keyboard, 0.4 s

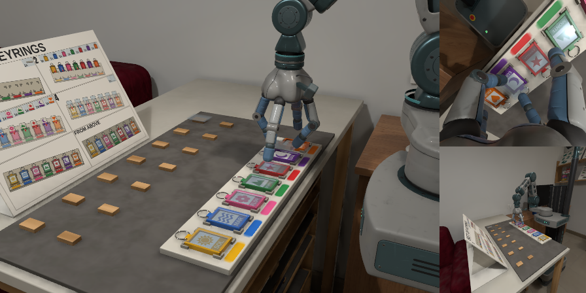R 142 369 904, 0 100 0, -89 0 45, 38, tips 0 -27 156, 98 0 156, 0 29 156, -98 0 156. Camera 1276, 0 39 92, 100 0 0

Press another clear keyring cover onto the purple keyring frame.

> d1 f3 s2 x15
